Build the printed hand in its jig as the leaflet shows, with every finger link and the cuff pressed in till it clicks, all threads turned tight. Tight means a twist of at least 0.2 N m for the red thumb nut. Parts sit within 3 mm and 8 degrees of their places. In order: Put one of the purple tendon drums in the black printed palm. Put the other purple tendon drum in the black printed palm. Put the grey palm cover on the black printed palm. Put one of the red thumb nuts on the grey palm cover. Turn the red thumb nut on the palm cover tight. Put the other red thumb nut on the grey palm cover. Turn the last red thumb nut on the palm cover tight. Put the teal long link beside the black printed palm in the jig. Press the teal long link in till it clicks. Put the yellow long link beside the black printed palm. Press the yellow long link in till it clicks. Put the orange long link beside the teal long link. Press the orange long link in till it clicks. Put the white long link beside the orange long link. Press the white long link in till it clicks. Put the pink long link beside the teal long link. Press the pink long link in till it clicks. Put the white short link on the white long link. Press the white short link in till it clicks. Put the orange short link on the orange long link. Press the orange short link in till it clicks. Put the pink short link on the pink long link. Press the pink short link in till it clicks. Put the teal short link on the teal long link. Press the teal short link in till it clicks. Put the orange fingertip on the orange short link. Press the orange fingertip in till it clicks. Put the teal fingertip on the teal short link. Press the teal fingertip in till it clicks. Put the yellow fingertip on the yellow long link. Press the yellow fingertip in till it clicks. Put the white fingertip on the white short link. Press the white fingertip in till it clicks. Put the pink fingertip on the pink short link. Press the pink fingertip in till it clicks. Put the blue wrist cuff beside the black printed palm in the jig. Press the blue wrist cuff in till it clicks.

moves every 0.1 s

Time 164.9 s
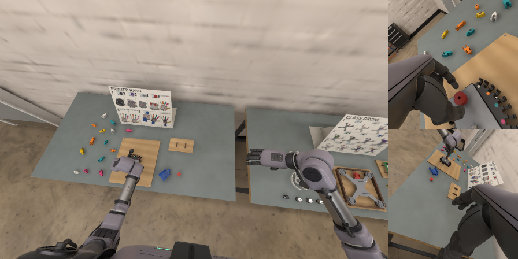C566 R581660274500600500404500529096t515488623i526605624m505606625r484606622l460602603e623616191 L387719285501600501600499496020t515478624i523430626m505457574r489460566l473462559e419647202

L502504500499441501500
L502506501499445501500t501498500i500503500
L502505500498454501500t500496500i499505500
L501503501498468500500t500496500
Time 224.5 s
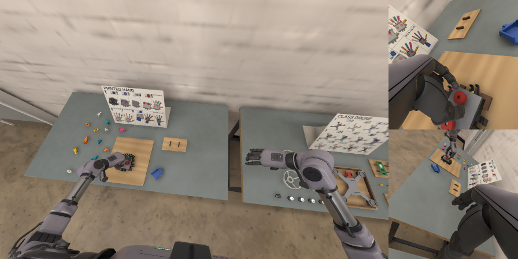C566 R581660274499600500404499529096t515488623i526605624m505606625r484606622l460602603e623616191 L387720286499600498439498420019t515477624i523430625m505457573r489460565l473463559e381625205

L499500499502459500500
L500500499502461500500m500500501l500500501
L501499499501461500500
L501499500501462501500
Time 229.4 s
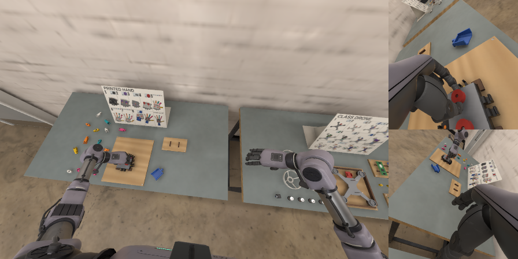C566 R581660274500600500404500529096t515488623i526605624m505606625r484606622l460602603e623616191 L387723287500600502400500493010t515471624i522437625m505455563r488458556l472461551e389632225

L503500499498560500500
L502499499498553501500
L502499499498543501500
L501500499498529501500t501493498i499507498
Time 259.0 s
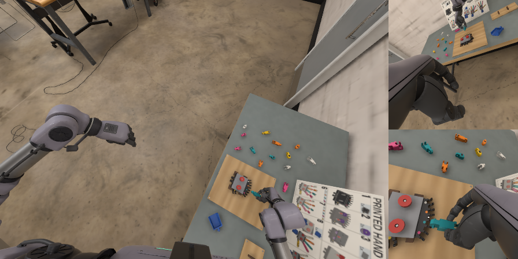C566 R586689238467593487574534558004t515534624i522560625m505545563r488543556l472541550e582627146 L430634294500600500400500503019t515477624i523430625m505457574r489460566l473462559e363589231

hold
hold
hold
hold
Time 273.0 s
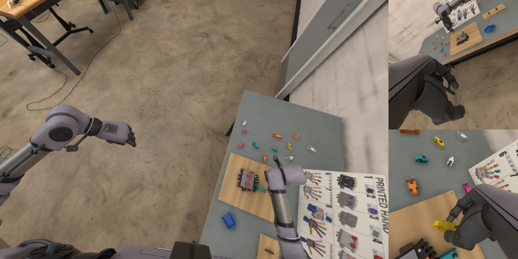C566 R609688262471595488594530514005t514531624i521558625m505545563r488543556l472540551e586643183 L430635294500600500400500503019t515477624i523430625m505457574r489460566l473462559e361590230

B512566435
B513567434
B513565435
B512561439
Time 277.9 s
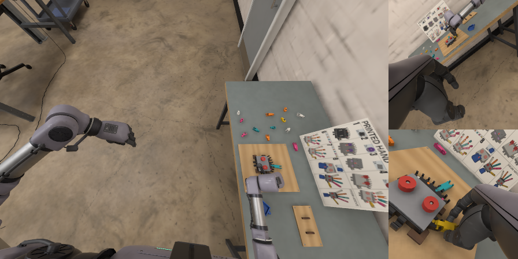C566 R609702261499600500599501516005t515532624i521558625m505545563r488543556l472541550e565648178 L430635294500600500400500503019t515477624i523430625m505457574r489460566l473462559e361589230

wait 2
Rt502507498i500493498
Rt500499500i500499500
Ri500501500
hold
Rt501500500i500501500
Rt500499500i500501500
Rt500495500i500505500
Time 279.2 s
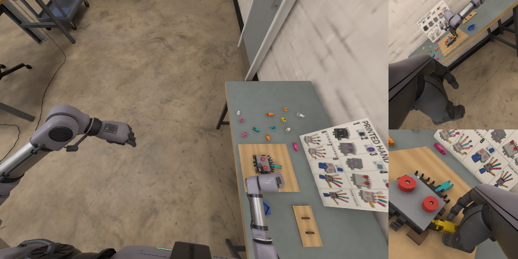C566 R609702261499600500599501516014t515525624i522565626m505544565r488542557l472540552e565648178 L430635294500600500400500503019t515477624i523430625m505457574r489460566l473462559e361589230

R500493500m500500506r500499505l501498506
R497489502499500505500t500501500m500500506r500499505l500499504
R491489506498499514500r500499504l500499503
R488490508497498518500r500499504l500500502
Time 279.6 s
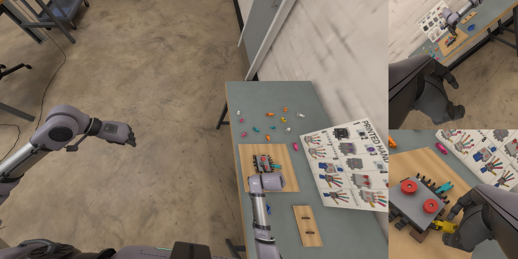C566 R607699262490600499598510516013t515526624i522566626m505544573r489541564l473538558e568647179 L430635294500600500400500503019t515477624i523430625m505457574r489460566l473462559e361589230

R488493507496498517500r500499502
R492497504497499512500m500500501
R496502502
R500506500500500502500
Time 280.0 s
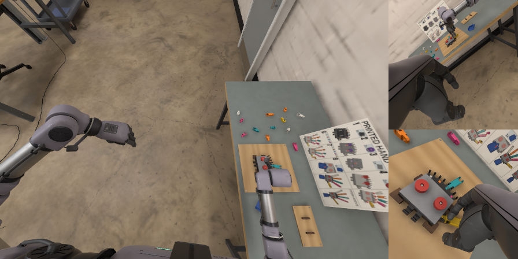C566 R603697264474596495595527517013t515527624i522566626m505544574r489540566l473538559e574647182 L430635294500600500400500503019t515477624i523430625m505457574r489460566l473462559e361589230

R501509501
R503510501i500501500
R501513500i500504501
R499514500i501508503
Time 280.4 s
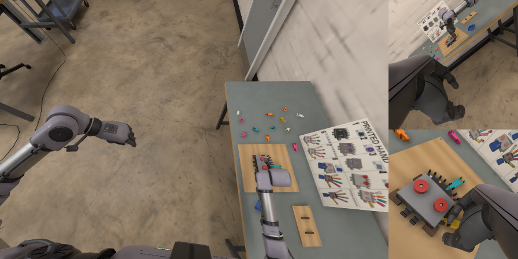C566 R605700265474596496595527517009t515527624i521557622m505544574r489540566l473538559e574647182 L430635294500600500400500503019t515477624i523430625m505457574r489460566l473462559e361589230

R498514499i501512504
Ri501517506
R495511498i502521506
Ri502525507
Ri502528507
Ri503531507
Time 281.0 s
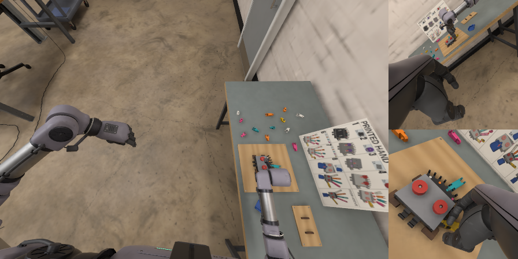C566 R605701265474596496595526518006t515527624i521553621m505544574r489540566l473538559e575647182 L430635294500600500400500503019t515477624i523430625m505457574r489460566l473462559e361590230

R493504497i503534507 L496501505500496500500t500499500i500501500
R491491496i503536507 L491505515500490500500t500493499i499507499m500500499r500500499l500500499
R492482498499499501500i503535505 L486511528500482500500t500499500i500501500m500499500r500501500l500500501
R496478501499496500500i502526501 L482516541500474500500t500493499i499507499m500500499r500500499l500500499
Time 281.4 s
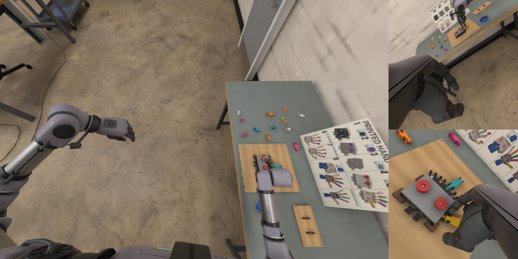C566 R603695265473596495594527518023t515527624i524587628m505544574r489540566l473538559e575647181 L426638302500600499401500484014t515474624i522434625m505457573r489460566l473462559e363594230

R496470507500487498500i499494499 L479519547500469500500t500503501i500497501m500500501r500500501l500500501
R491461513501474497500i498480499 L476520546500467501500
R487456519502464496500i498479499 L473522539501465501500
R485455523503457495500i499487499 L470524529501462501500t500502500i500498500
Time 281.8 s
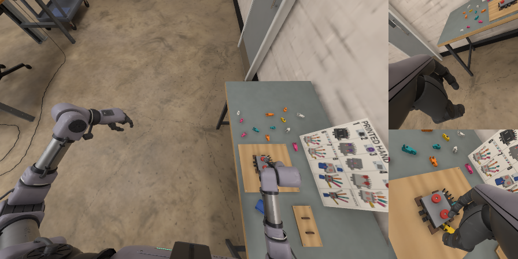C566 R599679270482598488581522555015t515527624i522570627m505544574r489540566l473538559e576647183 L416647320501600499420500440017t515476625i522432626m505457574r489460566l473462560e371611232

R483455524504453495500 L466526517501460501500
R483455523505451496500 L462527506501457501500
R484456522505452498500i500499499 L460528495501454501500
R484456523506452499500 L457530485501452501500
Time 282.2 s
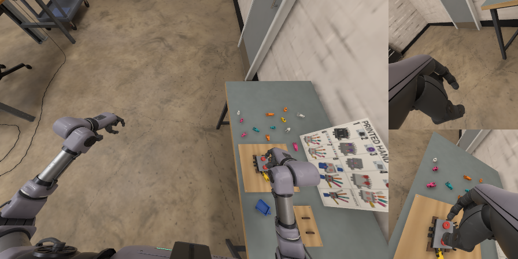C566 R593660280497599488526513596013t515527624i522566626m505544574r489540566l473538559e585645188 L400658321501600499472499404018t515476624i522431626m505457574r489460566l473462560e369610222

R484455524507451500500 L455531480501450501500
R484456522507453501500 L456530480501451501500
R485457521506455502500 L455532479501450501500
R488463519504461503500 L455531479500451501500
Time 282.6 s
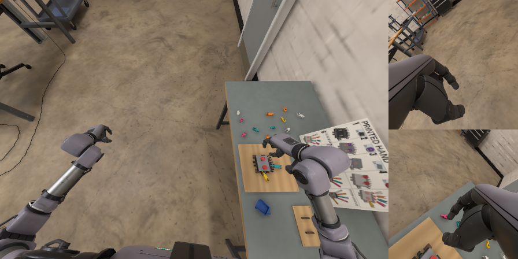C566 R587642290503600497461504592013t515527624i522566625m505544574r489540566l473538559e613628196 L381671313501600500542499409018t515476624i522431626m505457574r489460566l473462560e371613211

R490472515503469504500 L452531479500450501500
R493482510502480503500 L453530479500450501500
R497490506501489502500 L456530479499452501500
L462526482499458502500
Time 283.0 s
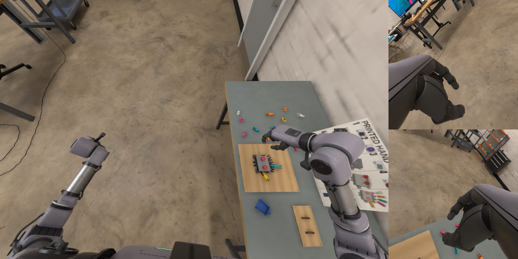C566 R584635293501600500438501578013t515527624i522566625m505544574r489540566l473538559e621620204 L362683305501600500590499457018t515476624i522431626m505457574r489460566l473462560e381625210

L470520486500467502500
R500500500 L479514490500477501500
L487507494499486501500
L495503498
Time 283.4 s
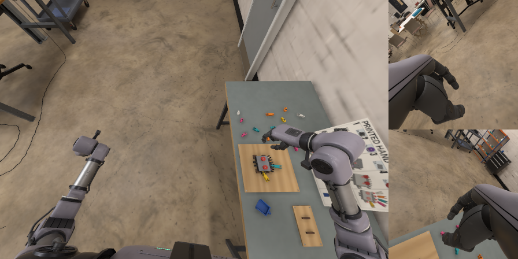C566 R584635293500600500438500579013t515527624i522566625m505544574r489540566l473538559e621619204 L354688301500600500599500485018t515476624i522431626m505457574r489460566l473462560e386630215

hold
hold
hold
B501497496
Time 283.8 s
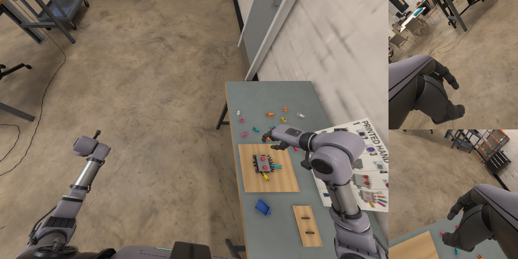C566 R584635293500600500438500579013t515527624i522566625m505544574r489540566l473538559e621619204 L354689301500600500599500485018t515476624i522431626m505457574r489460566l473462560e386630215

B503491485
B505482468
B508473452
B510465440
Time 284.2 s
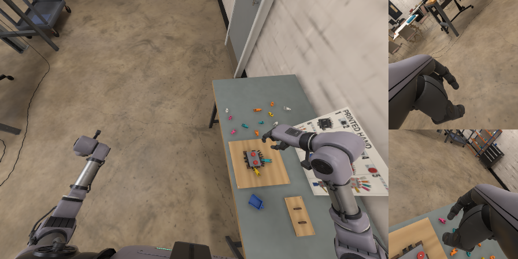C566 R584635293500600500438500579013t515527624i522566625m505544574r489540566l473538559e619619207 L354688301500600500599500485018t515476624i522431626m505457574r489460566l473462560e384630212

B511461432
B510460430
B510461432
B509465439
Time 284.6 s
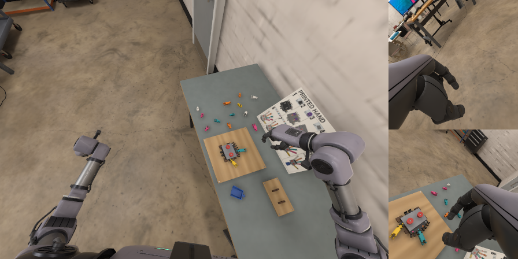C566 R584635293500600500438500579013t515527624i522566625m505544574r489540566l473538559e619619207 L354689301500600499599500485018t515476624i522431626m505457574r489460566l473462560e384631212

B508471448
B506480465
B503490481
B502496490
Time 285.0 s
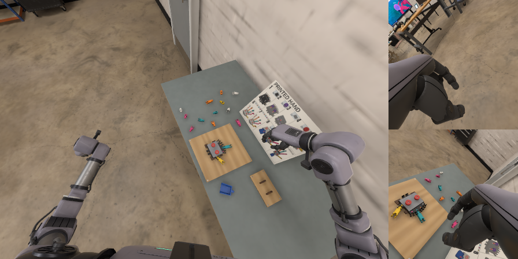C566 R584635294500600500438500579013t515527624i522566625m505544574r489540566l473538559e621619204 L355689301500600499599500485018t515476624i522431626m505457574r489460566l473462560e386631215

B506493484
B513485468
B519477450
B522472438
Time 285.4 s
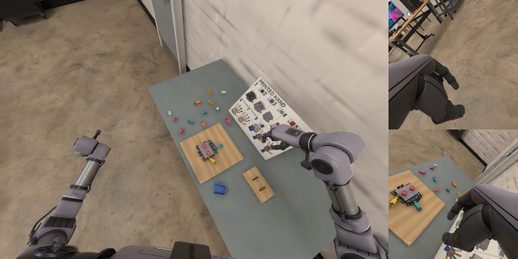C566 R584635294500600500438500579013t515527624i522566625m505544574r489540566l473538559e621619204 L354689301500600500599500485018t515476624i522431626m505457574r489460566l473462560e386630215

B524468431
B525467429
B525468431
B522472440
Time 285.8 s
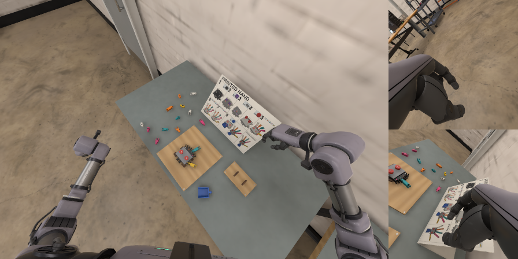C566 R584635294500600500438500579013t515527624i522566625m505544574r489540566l473538559e619619206 L354689301500600499599500485018t515476624i522431626m505457574r489460566l473462560e384631212

B518477451
B512485466
B507492481
L498499499 B505497489
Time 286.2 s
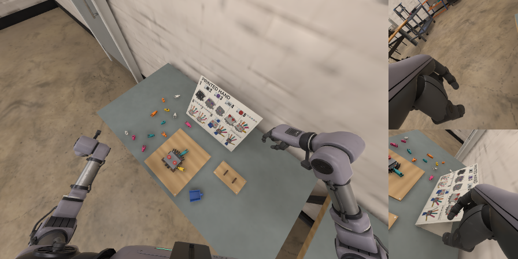C566 R584635294500600500438500579013t515527624i522566625m505544574r489540566l473538559e621619204 L355689301500600499599500485018t515476624i522431626m505457574r489460566l473462560e386631215

B509496483
B518491466
B526485449
B532481437
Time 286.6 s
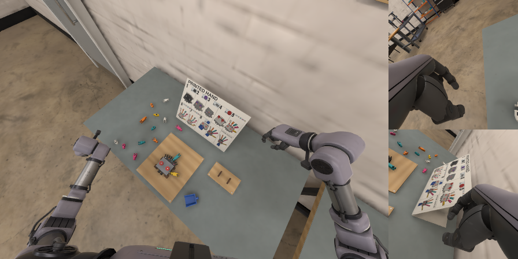C566 R584635294500600500438500579013t515527624i522566625m505544574r489540566l473538559e620619205 L354688301500600500599500485018t515476624i522431626m505457574r489460566l473462560e385630211

B536480431
B537479429
B535480433
B530483441
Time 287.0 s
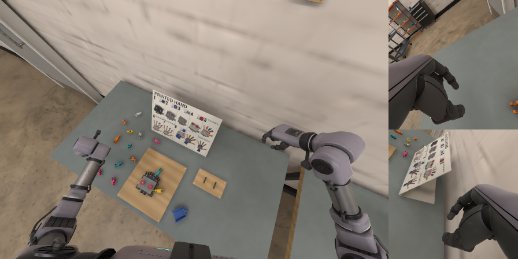C566 R584635294500600500438500579013t515527624i522566625m505544574r489540566l473538559e620619205 L355689301500600499599500485018t515476624i522431626m505457574r489460566l473462560e385631211

B524487453
B516491467
B508495484
hold
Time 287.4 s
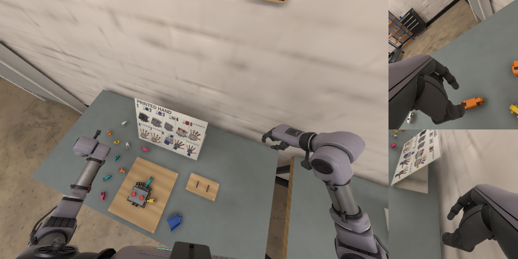C566 R584635294500600500438500579013t515527624i522566625m505544574r489540566l473538559e621619204 L355689301500600499599500485018t515476624i522431626m505457574r489460566l473462560e386631215

hold
hold
hold
hold
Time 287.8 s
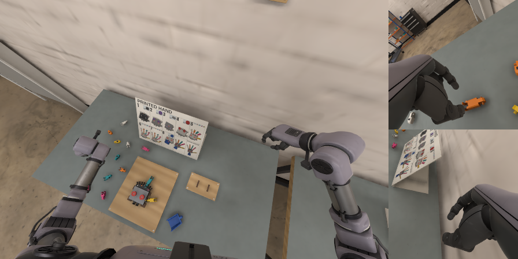C566 R584635293500600500438500579013t515527624i522566625m505544574r489540566l473538559e621619204 L354689301500600500599500485018t515476624i522431626m505457574r489460566l473462560e386630215

L499507500
L499514500
L499524499
L498531499501499500500
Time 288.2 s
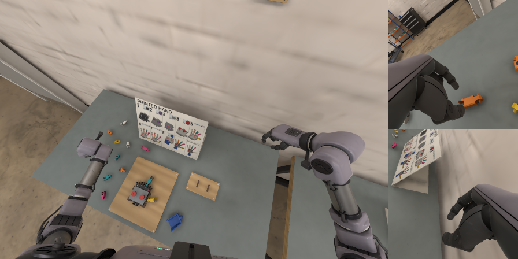C566 R584635293500600500438500579013t515527624i522566625m505544574r489540566l473538559e621619204 L354696301500600499599500485018t515476624i522431626m505457574r489460566l473462560e389633216

L498530499
L499522500t500498500i500502500
L500514499t500495500i500505500
L500508500t500495500
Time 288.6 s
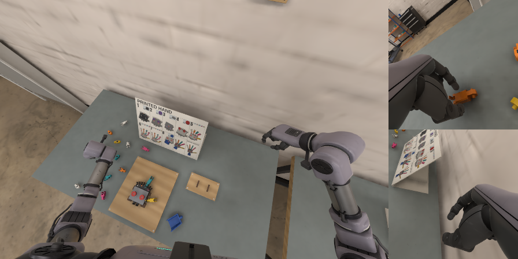C566 R584635293500600500438500579013t515527624i522566625m505544574r489540566l473538559e621619204 L353704301500600500599500486013t515474624i522434626m505457574r489460566l473462560e395637218

L500504500t500495500i500505500
Lt500496500i500505500
Lt500496500i500505500
Lt500496500i500506500
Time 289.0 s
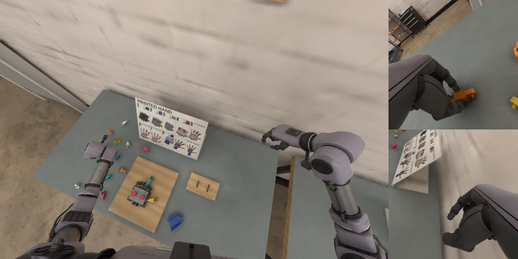C566 R584635293500600500438500579013t515527624i522566625m505544574r489540566l473538559e621619204 L353705301500600500599500486007t515469625i522439626m505457574r489460566l473462560e395637218

Lt500499500i500502500
Lt500494498i499506497m500500499r500500499l500500499
Lt501489496i499511495m500500497r500500497l500500497
L500498500t502485495i499514494
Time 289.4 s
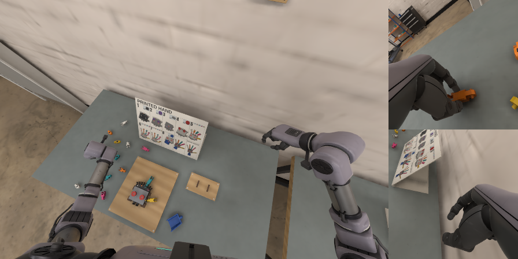C566 R584635293500600500438500579013t515527624i522566625m505544574r489540566l473538559e621619204 L353705301500600500599500486005t514468624i522441625m505457572r489460565l473462558e395637218

L500489500m500500497r500500497
L502479499500503500500t503487496m500500497r500500497l500500498
L508472495499511499500m500500497r500500497l500500498
L517472491498520498500m500500497r500500497l500500498
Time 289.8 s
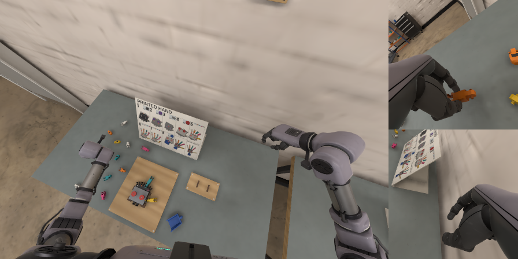C566 R584635294500600500438500579013t515527624i522566625m505544574r489540566l473538559e621619204 L356696300500600500597500476004t514468624i522441625m505457569r489460561l473462555e390634214

L528481486498532497500m500500497r500500497l500500498
L537491482497542496500
L543497478496548496500m500500497r500499497l500499498
L544499479495549496500
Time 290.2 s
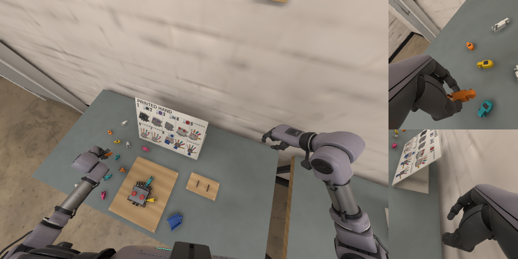C566 R584635293500600500438500579013t515527624i522566625m505544574r489540566l473538559e621619204 L371692292502600493566494425004t514468624i522441625m505457565r488459558l473462553e378620199

L546500479494551497500
L545500478494551497500m500499498r500499499l500499498
L545500478495551498500
L544500479495550499500
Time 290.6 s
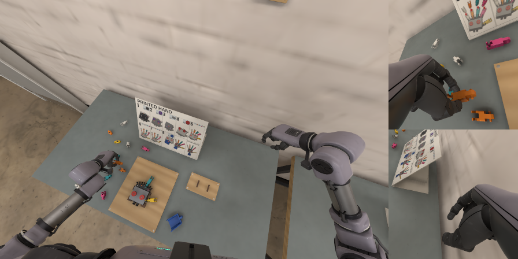C566 R584635293500600500438500579013t515527624i522566625m505544574r489540566l473538559e621619204 L389692282495599485499485401005t514468624i522441625m505456563r488458556l472461551e370607194

L547500478495551501500
L546500478495550502500
L546500477495551503500
L547500477496552503500
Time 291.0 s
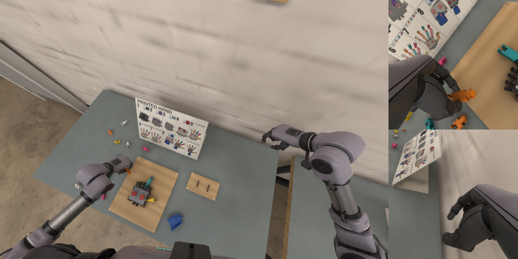C566 R584635293500600500438500579013t515527624i522566625m505544574r489540566l473538559e621619204 L408692272480597488435477427005t514468624i522441625m505456563r488458556l472460551e372610191

L546500477497550503500
L546501477497550504500
L540505479498544504500
L534510483499536503500
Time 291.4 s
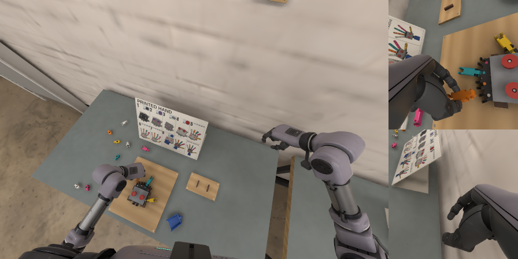C566 R584635293501600500438501579013t515527624i522566625m505544574r489540566l473538559e621620204 L425693264470595502406471483005t514467624i522441625m505456563r488458556l472460551e393630184

L520514490499523502500t504487496r500499499l500499500
L510515495499511501500
L502509499
L501504500499501500500
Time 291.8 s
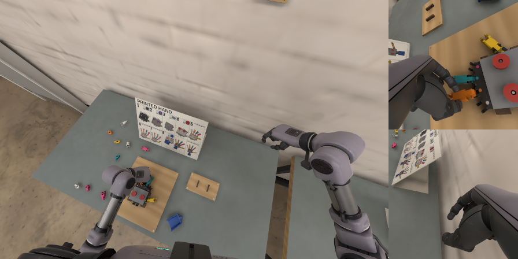C566 R584635293500600500438500579013t515527624i522566625m505544574r489540566l473538559e621619204 L428697262470595506405470497005t515468624i522441625m505456563r488457555l472460551e409638182

hold
hold
L500503499500496499500
L500506499501494499500
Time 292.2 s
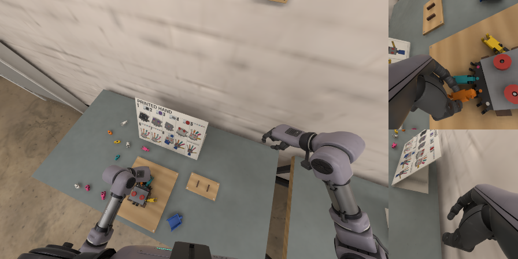C566 R584635293500600500438500579013t515527624i522566625m505544574r489540566l473538559e621619204 L429698262470595505405470495005t515468624i522441625m505456563r488457555l472460551e409638183

L500506500501495499500
L501503500
L501501500
L502501499499500497500
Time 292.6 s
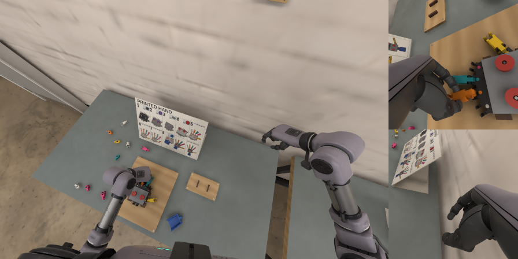C566 R584635293500600500438500579013t515527624i522566625m505544574r489540566l473538559e621619204 L429700262471596505405472492005t515468624i522441625m505456563r488457555l472460551e410638182

L500502500498501491500
L496503501497501485500
L494504501496500482500
L494505501496499483500
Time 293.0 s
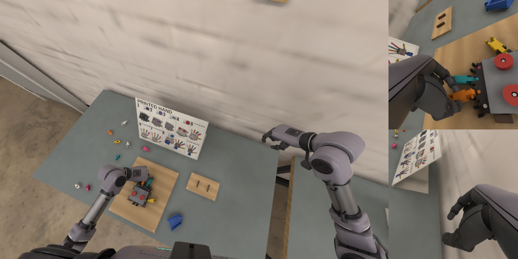C566 R584635293500600500438500579013t515527624i522566625m505544574r489540566l473538559e621619204 L429701262491600500401491493005t515468624i522441625m505456563r488457555l472460551e394631186

L496505501497499488500
L497504501499499492500
L499503501500500496500
hold
